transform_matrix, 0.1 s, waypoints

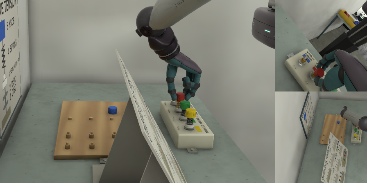R 342 2 78, 0 -1 -100, -90 -43 0, 21, tips 15 29 124, 24 64 125, 6 64 125, -10 41 66, -22 39 60. Base. Camera 511 1062 423, -4 -95 -30, -100 3 5
matrix: 0.427 -0.904 -0.002 0.342 -0.904 -0.427 -0.006 0.002 0.004 0.005 -1.000 0.078; gripper: 0.021; thumb: 0.015 0.029 0.124; index: 0.024 0.064 0.125; middle: 0.006 0.064 0.125; ring: -0.010 0.041 0.066; little: -0.022 0.039 0.060
base: 0.000 0.000 0.000

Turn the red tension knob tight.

matrix: -0.001 -1.000 -0.001 0.342 -1.000 0.001 0.001 0.001 -0.001 0.001 -1.000 0.078; gripper: 0.004; thumb: 0.016 0.035 0.122; index: 0.023 0.061 0.124; middle: 0.006 0.060 0.124; ring: -0.010 0.041 0.065; little: -0.021 0.039 0.060
